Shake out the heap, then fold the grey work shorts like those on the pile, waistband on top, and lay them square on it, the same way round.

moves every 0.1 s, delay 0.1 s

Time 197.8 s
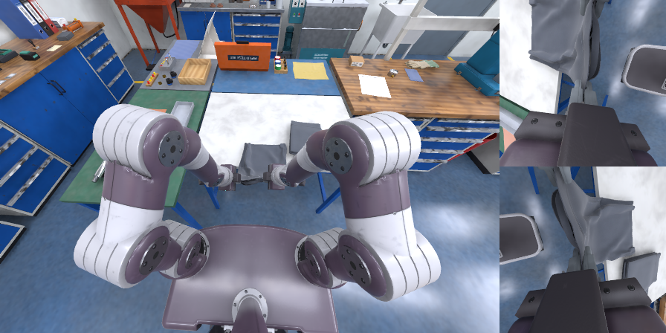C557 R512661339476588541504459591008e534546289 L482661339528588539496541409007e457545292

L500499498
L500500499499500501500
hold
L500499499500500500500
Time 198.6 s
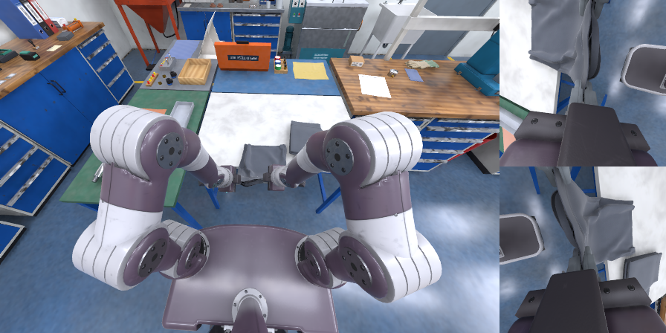C557 R512660339476588540504459591008e535546290 L482660338528588538496541409007e457545292

B535500500
B547500500
B554500500
B556500500
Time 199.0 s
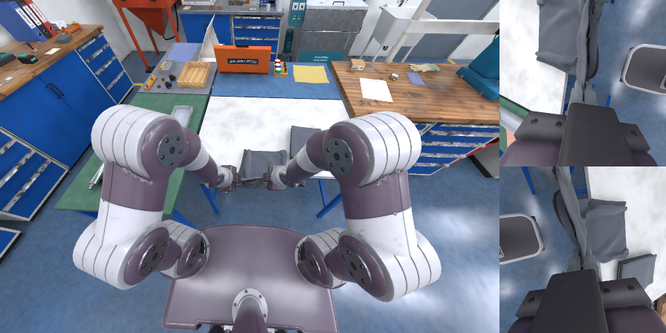C556 R512660340476588541504459591008e534546291 L482660339528588538496541409007e457545293

B554500499
B549500499
B539500500
B527500500
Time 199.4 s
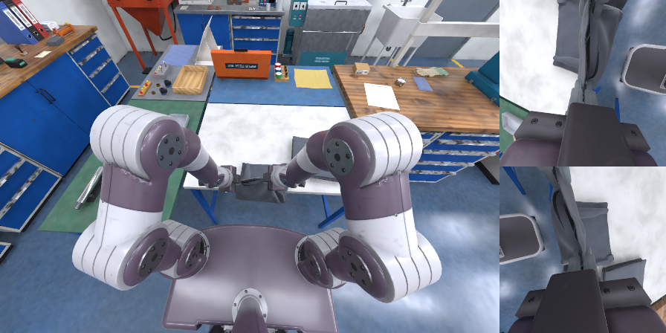C557 R512661338476588540504460591008e535546289 L482661337528588538496540409007e457545291

L500499497 B511500500
hold
hold
hold
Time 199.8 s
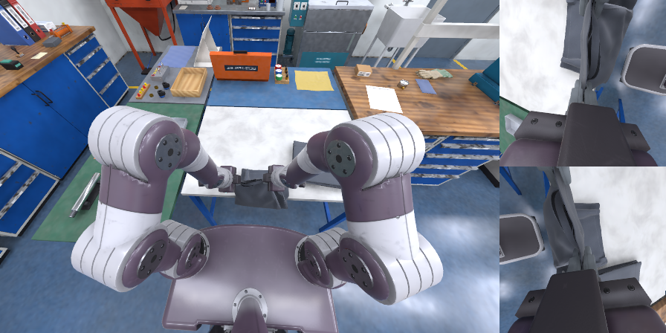C557 R512660337476588540504459591008e535546286 L482661337528588538496541409007e457545289

hold
hold
hold
hold
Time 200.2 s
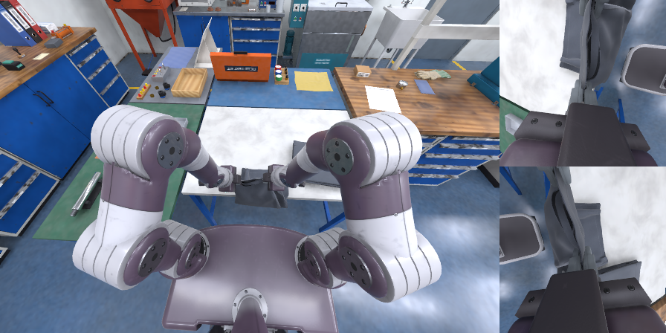C557 R512661338476588540504460591008e534546288 L482661338528588538496540409007e457545291

hold
R500500502499500500500 L500500502499500500500
R500502506497500501500 L501502507497500500500
R501503508496500501500 L501503509496500500500
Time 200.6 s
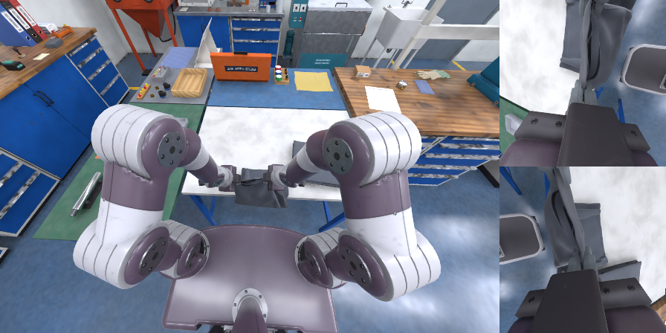C557 R512661340476589539504460592008e534546292 L482661339528589537496540408007e458545295

R501503509496500501500 L501503510496500500500
R501503510496500501500 L501503510495500499500
R501504509495499501500 L500504510495500499500
R501505510495500501500 L500505511495500500500
